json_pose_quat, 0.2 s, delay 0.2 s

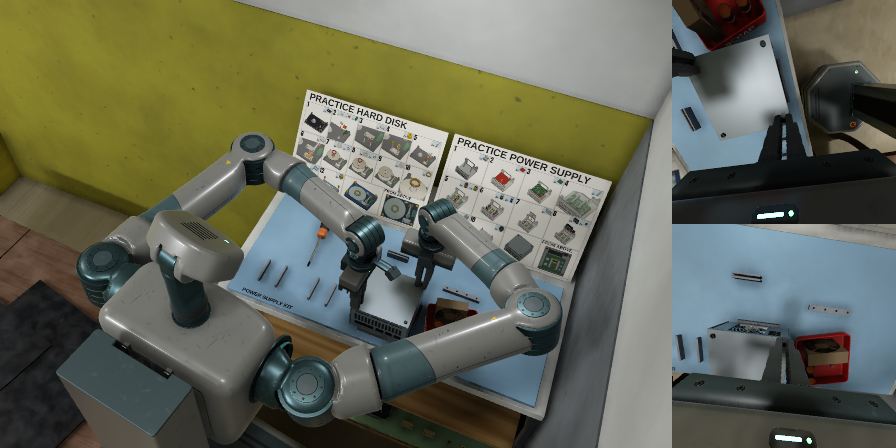R 576 -261 109, 0 0 -100, 12 -99 0, 8. L 439 -150 109, -1 0 -100, -100 -3 1, 8. Base. Camera -365 -507 1496, 55 29 -78, 51 -86 4
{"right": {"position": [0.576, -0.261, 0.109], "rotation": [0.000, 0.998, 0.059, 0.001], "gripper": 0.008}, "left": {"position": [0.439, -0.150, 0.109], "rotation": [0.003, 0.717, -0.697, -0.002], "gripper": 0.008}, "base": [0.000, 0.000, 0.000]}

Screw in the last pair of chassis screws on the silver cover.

{"right": {"position": [0.574, -0.261, 0.108], "rotation": [0.000, 0.878, -0.478, 0.000], "gripper": 0.000}, "left": {"position": [0.439, -0.150, 0.108], "rotation": [0.002, 0.239, -0.971, 0.000], "gripper": 0.000}}
